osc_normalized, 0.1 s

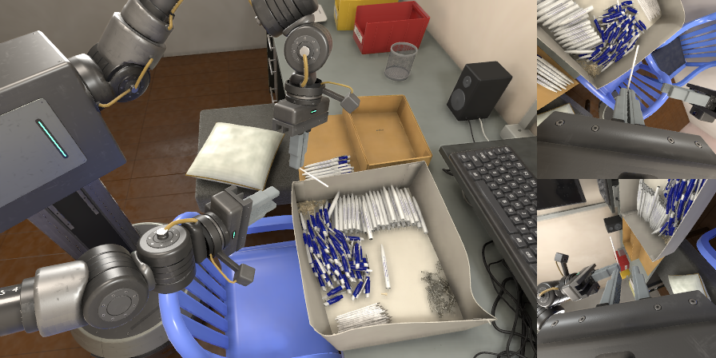R 495 314 211, -5 96 -29, 1 -29 -96, 20. L 467 412 219, 20 -30 -93, 9 -94 32, 2. Camera 760 101 687, -49 40 -78, 67 74 -4

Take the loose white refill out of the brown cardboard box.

[0.010, 0.062, 0.006, 0.073, -0.001, 0.003, 0.63, 0.004, -0.070, 0.008, -0.005, 0.000, -0.011, 1.00]
